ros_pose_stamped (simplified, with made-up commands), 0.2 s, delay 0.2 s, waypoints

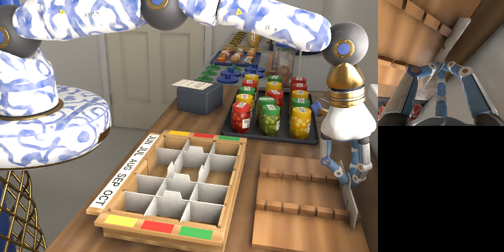R 761 -20 61, 19 -1 -98, 98 3 19, 1, tips 0 -10 147, 6 5 146, -6 4 147. Base. Camera 611 -691 427, -22 89 -39, 97 24 0
pose: {position: {x: 0.7606, y: -0.0199, z: 0.0614}, orientation: {x: 0.695, y: 0.713, z: 0.064, w: 0.073}}
gripper: {position: 0.0005}
thumb: {thumb_x: 0.0000, thumb_y: -0.0098, thumb_z: 0.1470}
index: {index_x: 0.0063, index_y: 0.0047, index_z: 0.1463}
middle: {middle_x: -0.0056, middle_y: 0.0044, middle_z: 0.1468}
base: {forward: 0.0000, left: 0.0000, turn_left: 0.000}

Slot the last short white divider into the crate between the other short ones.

pose: {position: {x: 0.7599, y: -0.0200, z: 0.0916}, orientation: {x: 0.694, y: 0.714, z: 0.066, w: 0.074}}
gripper: {position: 0.0018}
thumb: {thumb_x: 0.0000, thumb_y: 0.0046, thumb_z: 0.1392}
index: {index_x: -0.0092, index_y: -0.0052, index_z: 0.1357}
middle: {middle_x: 0.0096, middle_y: -0.0058, middle_z: 0.1360}
base: {forward: 0.0006, left: 0.0001, turn_left: 0.000}
